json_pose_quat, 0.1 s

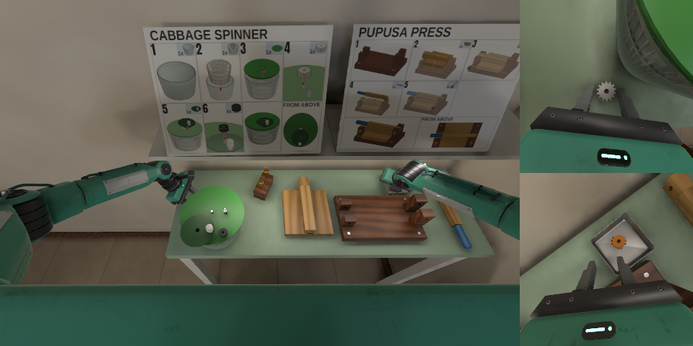R 635 -524 919, 43 -20 -88, -43 -90 -1, 40. L 576 256 875, -8 -43 -90, -98 18 1, 46. Base. Head 0 54. Camera 129 -1 1702, 58 0 -82, 0 -100 0
{"right": {"position": [0.635, -0.524, 0.919], "rotation": [0.050, 0.946, -0.214, 0.240], "gripper": 0.040}, "left": {"position": [0.576, 0.256, 0.875], "rotation": [0.176, 0.625, -0.747, 0.143], "gripper": 0.046}, "base": [0.000, 0.000, 0.000], "head": [-0.002, 0.950]}

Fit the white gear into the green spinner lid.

{"right": {"position": [0.602, -0.474, 0.923], "rotation": [0.037, 0.956, -0.195, 0.216]}, "left": {"position": [0.575, 0.257, 0.873], "rotation": [0.173, 0.626, -0.747, 0.141]}}
